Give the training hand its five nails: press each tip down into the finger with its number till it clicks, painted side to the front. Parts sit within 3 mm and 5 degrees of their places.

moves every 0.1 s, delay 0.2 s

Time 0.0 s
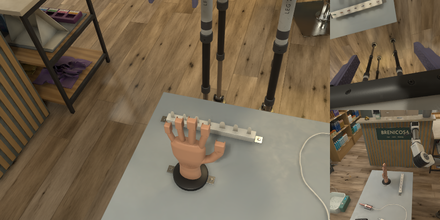C549 R496610435500600500406500535110e579581419

hold
R503502493498500501500
R509505483494500502500
R515509470489500504500
R519513460486500505500
R522515455484500505500
R523515453483501505500e539512519
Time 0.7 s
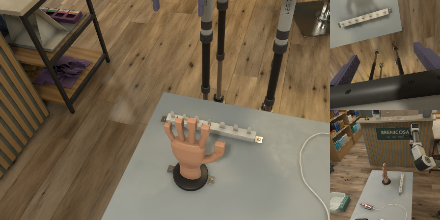C549 R501614423495599486406500535110e588587420

R523514453483501506500e541509525
R523513455483500506500
R519512462486500505500
R514509471489500503500
R508505482493500502500
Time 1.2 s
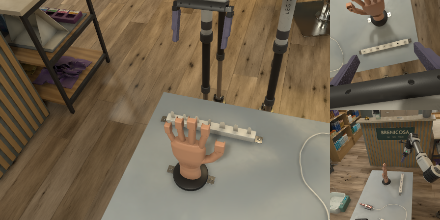C549 R511621401485591460407500535110e604594427

R504502493
hold
hold
R499501501500500500460
R501509503501500500460
R502520506502500499460
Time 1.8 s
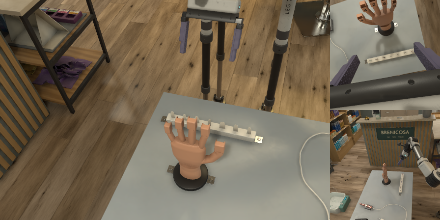C549 R514623394482587453407500536110e610599430

R504530509503499499500
R505537512504499499460
R506542513505500498460
R507544514505500498460
R507545514505499498460
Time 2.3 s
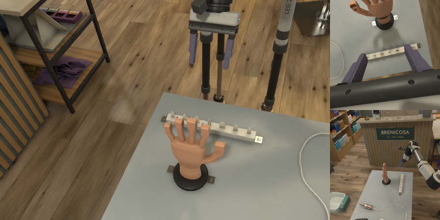C549 R516637399484589457406500535070e613606431

R506544515505499498473
R505541514505500499500
R505537512504500499500e505522503
R505530510503500499500e503516503
R503521507502500499500e503511502
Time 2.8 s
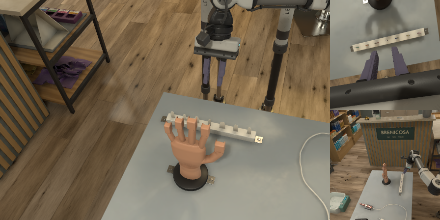C549 R519661406487593465406500534028e616617433

R502511504e500505501
hold
hold
hold
R504506492
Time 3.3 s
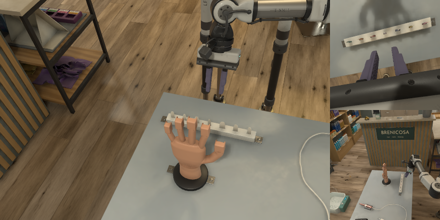C549 R521669408488594467406500534028e617620433

R509514484
R512524478501499500500
R512532475
R509536478
R505536484
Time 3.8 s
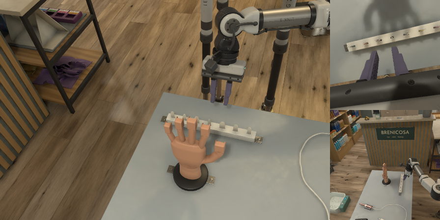C549 R525678400489594468406500533028e620625436

R501528490e498518500
R499519495e499514500
R500509499
R500503500
R500500500
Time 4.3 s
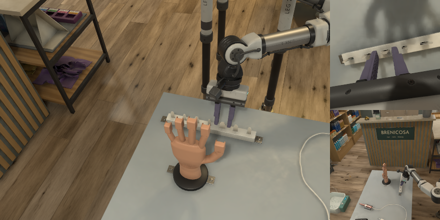C549 R526691395489594468406500534028e619632437

R500500500500500500472
hold
hold
hold
hold
hold
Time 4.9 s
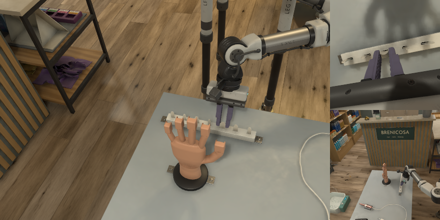C549 R526691395489594468406500534016e619632437

R500498500
R500491500
R500482500
R500470498
R500461494
R500457488499500500500e498480496
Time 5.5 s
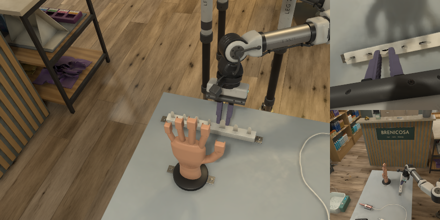C549 R526686394489594468406500534016e619627436

R500456483
R499457478499500501500
R499458474
R498461469498500500500
R498465465
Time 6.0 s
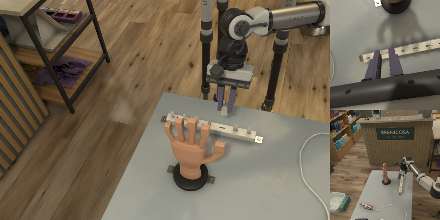C549 R525663386488594467406500534016e617616433

R496470462
R494475459499500501500e481492483
R492483459498500501500
R492490461
R493496469
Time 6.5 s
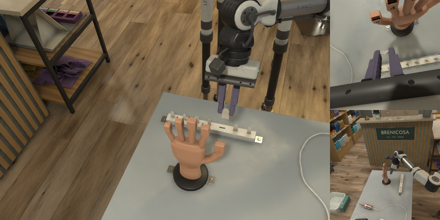C549 R523646366487593466406499534016e607609425

R494500479
R497501489
hold
hold
hold
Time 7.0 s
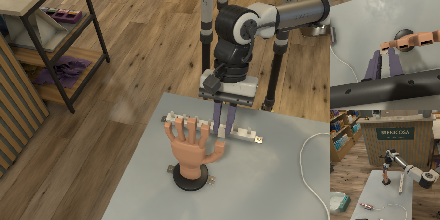C549 R519644354487593465406500534016e602608421

R500501500
hold
R500503500
R500504500
R500505500
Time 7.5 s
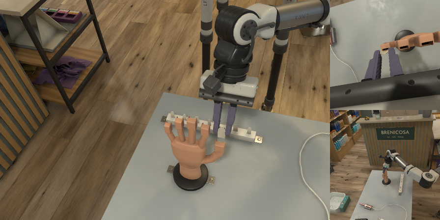C549 R519645354487593465406500534016e602609421

R499505500
R499505500
R500505500
R500505498
R499505497
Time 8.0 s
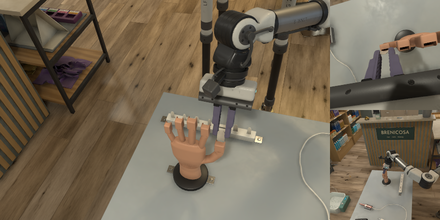C549 R519647354487593465406500534016e602610421

R499505498
R500506499
R500508499
R500508499
R500510499
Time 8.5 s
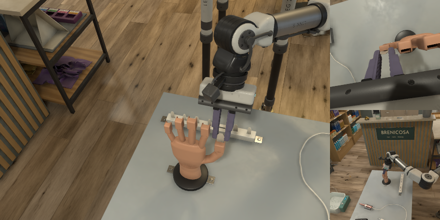C549 R519649354487592464406500534016e602611421

R500511499
R500511499
R500509499
hold
hold
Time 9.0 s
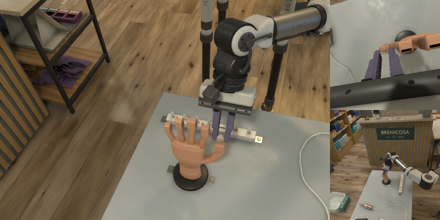C549 R519651354487592463406500534016e602612421

R500505500
R500502500502500499510
R500501500501500499506
R500501500501500500500
hold
R498500503
R502498512
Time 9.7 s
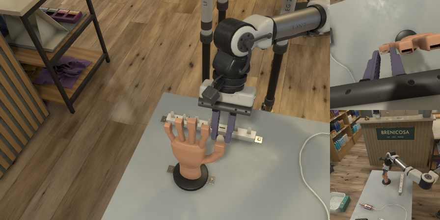C549 R519651353488593464406500533025e602611421

R503497525
R497498537e511500509
R487502544
R478507547501500500503
R474510547
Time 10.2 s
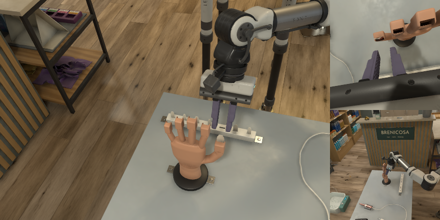C549 R519650363487593465406500534022e606611424

R471512545501500499500
R470515543502500499500
R470519541e479505484
R470523540
R470528537
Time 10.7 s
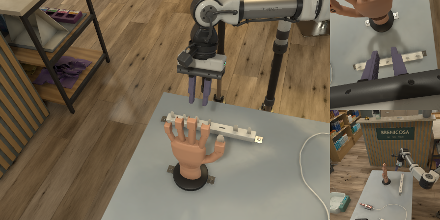C549 R505656390488593466406500533025e599610419

R472532533501500500500
R476537526
R482540519501500500500
R489535510
R495526504
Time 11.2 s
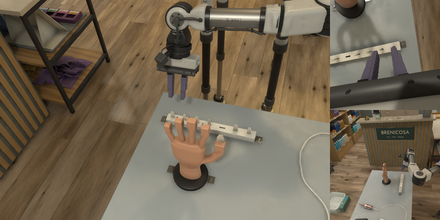C549 R491674408489594467406500533025e585616411

R498514501
hold
hold
hold
hold
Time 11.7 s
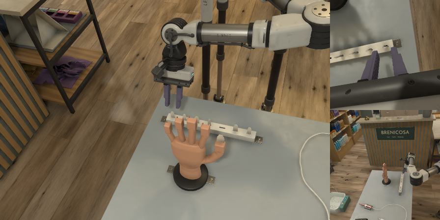C549 R489683410489594467406500533025e583620410

R500510497501501500500e500508500
R499519495
R499520495
R498515497
R499508499
hold
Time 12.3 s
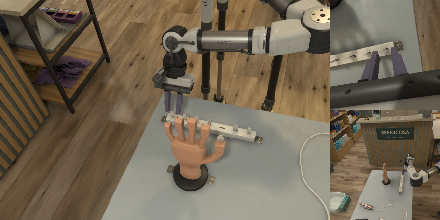C549 R488689408488594468406500534025e583624410

hold
R500500500500500500475
hold
hold
hold
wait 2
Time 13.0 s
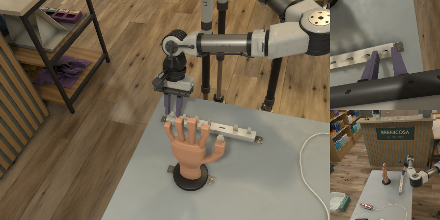C549 R488691408488594468406500534015e582625410

R501495500
R501485500
R502472497e505488501
R506461493
R511455488499500500500
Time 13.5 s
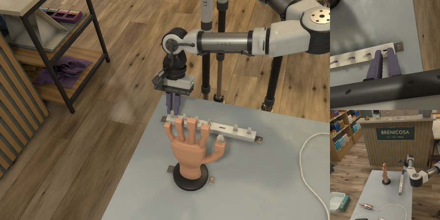C549 R488688408488594468406500534012e583623410

R516454483
R518455478e519481512
R520457475499500500500
R522459473
R523460470
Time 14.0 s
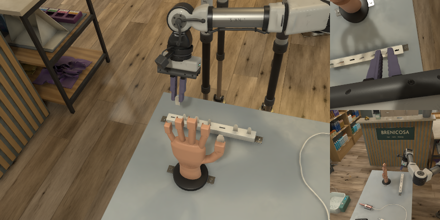C549 R495663399488594467406500534012e593610416

R522462468499500501500
R522465466
R521467463498499500500
R520469460
R516473458
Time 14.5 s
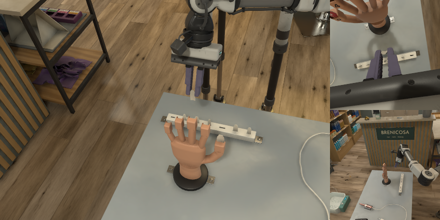C549 R507642382487593466406500534012e601603422

R510480457499500500500e491498494
R504488461
R498495470
R496499482
R498501492
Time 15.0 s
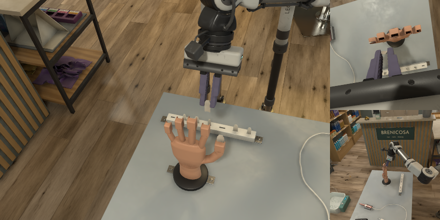C549 R512631362487593465406500534012e598601420

hold
hold
hold
R499501500
R499503501
R499504501
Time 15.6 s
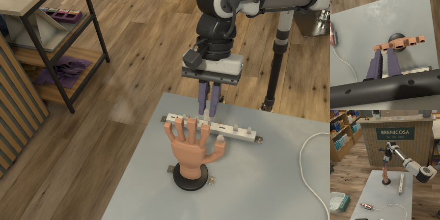C549 R511631357487593464406500534012e595601418

R499504500
R499504500
R499505500
R499505499
R499505497
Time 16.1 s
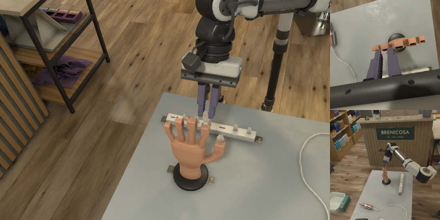C549 R511633357487593464406500534012e595602418

R499505497
R499506499
R499507499
R499508499
R499508500
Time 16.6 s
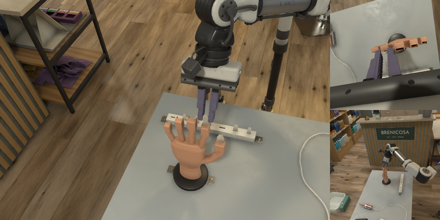C549 R511636356488593464406501534012e595603418

R499509500
R499509500
R499509500
hold
hold
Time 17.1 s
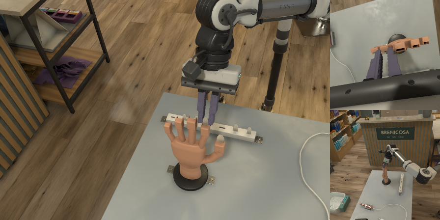C549 R511637356487592463406500534012e596604418

R499504500501501500500
R499501501500501500510
R499500501500500500505
hold
hold
R500500501
